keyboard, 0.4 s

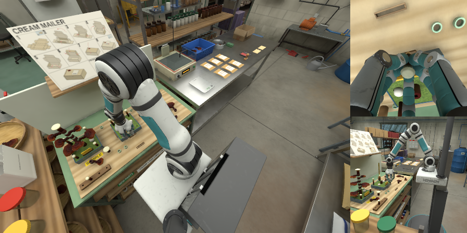R -322 734 380, 0 100 0, -88 0 47, 9, tips 0 -13 147, 12 -3 146, 7 9 147, -7 10 147, -12 -4 147. Base. Camera 856, 0 81 58, 100 0 0

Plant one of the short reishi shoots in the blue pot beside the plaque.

> d18 f8 w80 q7 x9
